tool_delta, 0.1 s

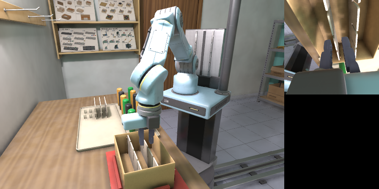R 17 306 457, 0 100 0, -96 0 -28, 18. Camera 427, -1 33 94, 100 2 0

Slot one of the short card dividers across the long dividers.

R477508470500500500500
